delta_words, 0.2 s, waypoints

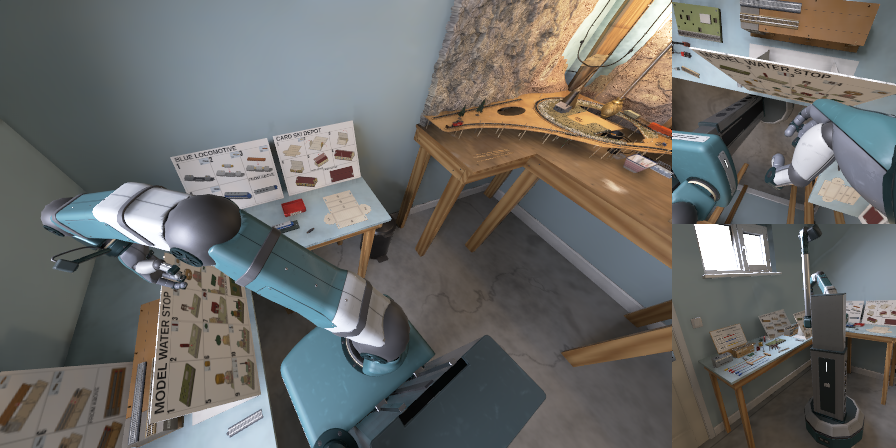R -348 498 227, 94 25 -23, -25 97 2, 20, tips 17 23 107, 17 72 108, 6 43 74. Base. Camera 858, 0 78 62, 100 0 0

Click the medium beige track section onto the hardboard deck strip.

R near 1 tipaway 0 close 1t500499500i500501500m500500500 B438500492
